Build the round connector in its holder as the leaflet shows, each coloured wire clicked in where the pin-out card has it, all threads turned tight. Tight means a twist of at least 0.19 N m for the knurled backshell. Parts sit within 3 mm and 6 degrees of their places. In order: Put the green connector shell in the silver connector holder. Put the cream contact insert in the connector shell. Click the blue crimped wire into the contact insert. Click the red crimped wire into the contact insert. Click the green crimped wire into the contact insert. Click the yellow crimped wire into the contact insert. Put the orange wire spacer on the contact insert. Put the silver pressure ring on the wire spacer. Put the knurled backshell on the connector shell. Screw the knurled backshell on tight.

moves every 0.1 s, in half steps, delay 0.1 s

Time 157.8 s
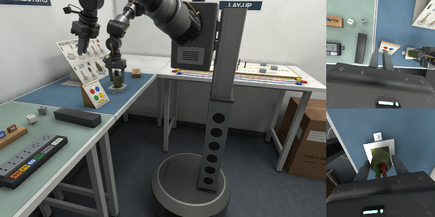C527 R431597528500600500400500498062e459493572 L412544464462591514535500594013e453466396

R500500500500380500500e500500500
R500500500500380500500
R500500500500390500460
R500498502500426500460
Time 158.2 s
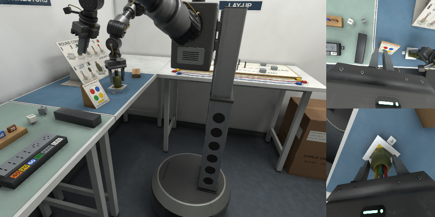C527 R431597528500600500434500425062e460491571 L412544464462591514535500594013e453466396

R502498500500468500460
hold
R500500500500500500460
R500500500500502500490
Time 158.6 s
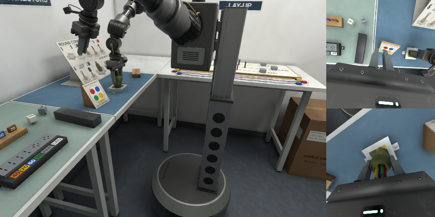C527 R431597528500600500453500412050e460490570 L412543464462591514535500594013e453466396

R500500500500502500490
R500500500500500500490
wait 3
R500500500500544500500
R500500500500586500500
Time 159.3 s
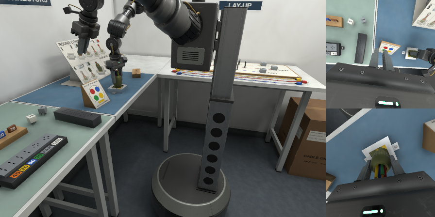C527 R431597528500600500451500413050e460491571 L412543464462591514535500594013e453466396

R500502500500608500500
R502502502500608500500
R502502502500610500500
R502502502500610500500
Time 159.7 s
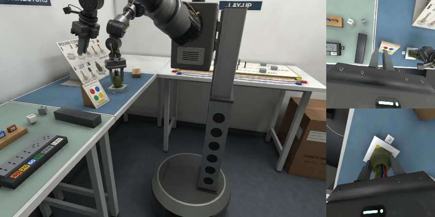C527 R431597528500600500405500469050e459497574 L412544464462591514535500594013e453466396

R502502502500610500500
R502502502500610500500
R502502502500610500500
R502502500500610500500
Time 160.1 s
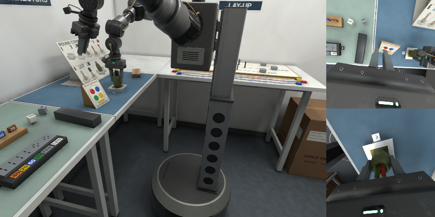C527 R431597528500600500410500543050e458503577 L412544464462591514535500594013e453466396

R502502500500610500500e499512508
R504502500498608500500e500504502
R504502500500610500500e500498500
R504502500500610500500e500502502
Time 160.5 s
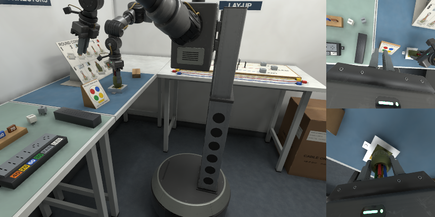C527 R431597528499600500466500594050e458504578 L412543464462591514535500594013e453466396

R504502500498610498500e500502500
R504502500498610498500e500504502
R504502500500610498500e500498500
R504502498500610500500e500502502
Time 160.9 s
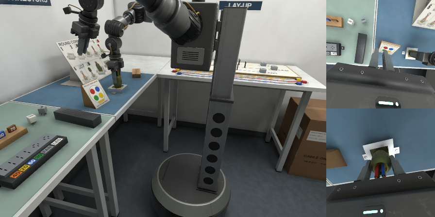C527 R431597528500600500541500591050e458504578 L412544464462591514535500594013e453466396

R504502498500608500500e500500500
R502502498500610500500e500502502
R502502498498610498500e500500500
R502502498498604498500e500504502
